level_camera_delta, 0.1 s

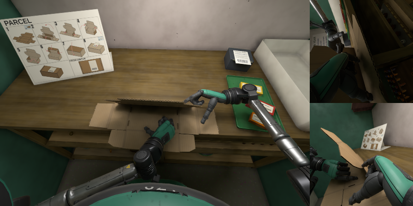R 151 473 297, -69 52 -51, -71 -36 60, 67, tips 15 -12 123, 16 96 126, 6 44 74, -10 40 66, -21 39 60. L 16 529 264, -29 55 79, -94 0 -34, 69, tips 14 10 122, 15 -104 124, 6 -44 75, -10 -40 66, -21 -39 60. Base. Head 3 50. Camera 541, 0 81 58, 100 0 0

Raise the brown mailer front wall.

R505481516467517504499t500500500i501499500m500500501r500500501l500500500 L497512497496500503485t504498500i511513503m500500501r500500500l500500500 B500500500
